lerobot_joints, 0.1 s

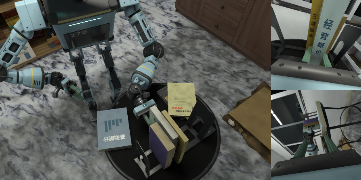R joints 65 57 -109 123 -85 -62 31, 364 -145 65, 84 54 -1, 0 -1 -100, 58. L joints 70 18 -55 81 -32 -57 -102, 726 161 128, 97 17 -19, 17 -99 0, 28. Torso joints 374. Base. Camera 1188 -82 1100, -57 19 -80, 35 94 -3
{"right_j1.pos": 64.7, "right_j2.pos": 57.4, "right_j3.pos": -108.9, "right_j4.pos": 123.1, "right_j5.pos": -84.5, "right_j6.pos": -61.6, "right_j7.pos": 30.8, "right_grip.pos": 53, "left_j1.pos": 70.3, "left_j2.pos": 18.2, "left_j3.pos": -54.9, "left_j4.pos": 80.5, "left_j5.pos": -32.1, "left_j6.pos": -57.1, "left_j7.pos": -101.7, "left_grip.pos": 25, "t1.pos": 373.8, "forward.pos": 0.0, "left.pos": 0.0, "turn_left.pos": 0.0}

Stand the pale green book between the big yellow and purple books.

{"right_j1.pos": 64.6, "right_j2.pos": 57.4, "right_j3.pos": -108.9, "right_j4.pos": 123.1, "right_j5.pos": -84.5, "right_j6.pos": -61.6, "right_j7.pos": 30.8, "right_grip.pos": 53, "left_j1.pos": 70.2, "left_j2.pos": 18.2, "left_j3.pos": -54.7, "left_j4.pos": 80.0, "left_j5.pos": -33.7, "left_j6.pos": -56.6, "left_j7.pos": -100.2, "left_grip.pos": 0, "t1.pos": 374.0, "forward.pos": 0.0, "left.pos": 0.0, "turn_left.pos": 0.0}
